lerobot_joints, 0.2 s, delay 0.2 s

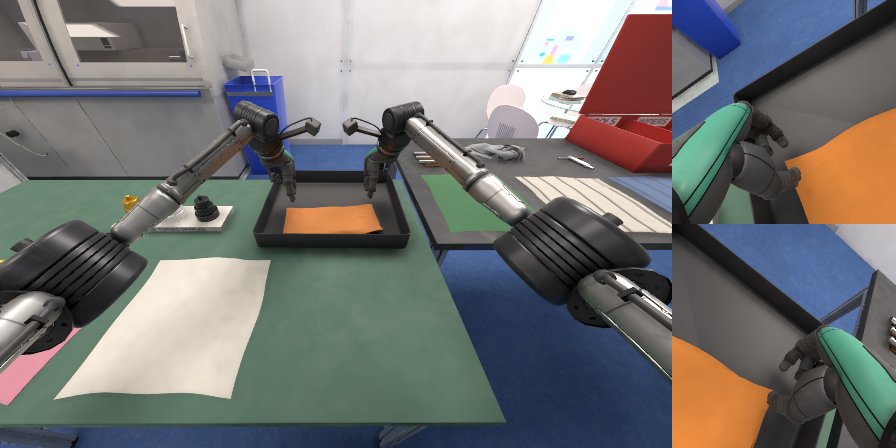R joints 90 11 -54 45 51 -76 24, 728 -92 54, -19 9 -98, 98 8 -18, 16, tips 15 25 124, 15 69 125, 6 43 74, -10 41 65, -22 39 58. L joints 85 20 -53 63 47 -83 39, 702 116 60, -16 -12 -98, -98 -8 17, 16, tips 15 -25 124, 15 -69 125, 7 -44 74, -10 -40 64, -21 -39 58. Torso joints 167. Base. Head 0 28. Camera 191 0 396, 75 0 -66, 0 -100 0
{"right_j1.pos": 89.7, "right_j2.pos": 11.0, "right_j3.pos": -54.1, "right_j4.pos": 45.1, "right_j5.pos": 51.5, "right_j6.pos": -76.2, "right_j7.pos": 24.2, "right_grip.pos": 17, "right_thumb_x.pos": 15.1, "right_thumb_y.pos": 25.1, "right_thumb_z.pos": 124.2, "right_index_x.pos": 15.3, "right_index_y.pos": 69.2, "right_index_z.pos": 125.4, "right_middle_x.pos": 6.0, "right_middle_y.pos": 43.4, "right_middle_z.pos": 73.8, "right_ring_x.pos": -9.8, "right_ring_y.pos": 40.7, "right_ring_z.pos": 64.7, "right_little_x.pos": -21.6, "right_little_y.pos": 39.0, "right_little_z.pos": 58.2, "left_j1.pos": 84.5, "left_j2.pos": 19.5, "left_j3.pos": -52.6, "left_j4.pos": 63.0, "left_j5.pos": 47.1, "left_j6.pos": -82.7, "left_j7.pos": 38.7, "left_grip.pos": 17, "left_thumb_x.pos": 15.2, "left_thumb_y.pos": -24.9, "left_thumb_z.pos": 124.2, "left_index_x.pos": 15.0, "left_index_y.pos": -69.1, "left_index_z.pos": 125.2, "left_middle_x.pos": 6.6, "left_middle_y.pos": -43.6, "left_middle_z.pos": 73.6, "left_ring_x.pos": -9.8, "left_ring_y.pos": -40.3, "left_ring_z.pos": 64.5, "left_little_x.pos": -21.2, "left_little_y.pos": -38.9, "left_little_z.pos": 58.0, "t1.pos": 167.0, "forward.pos": 0.0, "left.pos": 0.0, "turn_left.pos": 0.0, "pan.pos": 0.0, "tilt.pos": 28.1}

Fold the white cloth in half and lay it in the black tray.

{"right_j1.pos": 93.4, "right_j2.pos": 12.1, "right_j3.pos": -52.3, "right_j4.pos": 48.8, "right_j5.pos": 51.9, "right_j6.pos": -82.5, "right_j7.pos": 25.5, "right_grip.pos": 16, "right_thumb_x.pos": 14.7, "right_thumb_y.pos": 24.7, "right_thumb_z.pos": 124.2, "right_index_x.pos": 15.3, "right_index_y.pos": 68.8, "right_index_z.pos": 125.4, "right_middle_x.pos": 5.7, "right_middle_y.pos": 43.6, "right_middle_z.pos": 74.0, "right_ring_x.pos": -9.8, "right_ring_y.pos": 40.6, "right_ring_z.pos": 65.4, "right_little_x.pos": -20.7, "right_little_y.pos": 39.0, "right_little_z.pos": 59.7, "left_j1.pos": 88.6, "left_j2.pos": 19.8, "left_j3.pos": -50.5, "left_j4.pos": 65.5, "left_j5.pos": 48.3, "left_j6.pos": -89.0, "left_j7.pos": 39.0, "left_grip.pos": 17, "left_thumb_x.pos": 15.2, "left_thumb_y.pos": -25.0, "left_thumb_z.pos": 124.2, "left_index_x.pos": 14.9, "left_index_y.pos": -68.7, "left_index_z.pos": 125.1, "left_middle_x.pos": 6.6, "left_middle_y.pos": -43.7, "left_middle_z.pos": 74.2, "left_ring_x.pos": -9.9, "left_ring_y.pos": -40.4, "left_ring_z.pos": 65.8, "left_little_x.pos": -20.6, "left_little_y.pos": -38.8, "left_little_z.pos": 58.9, "t1.pos": 167.1, "forward.pos": -0.1, "left.pos": 0.0, "turn_left.pos": 0.0, "pan.pos": 0.0, "tilt.pos": 28.1}
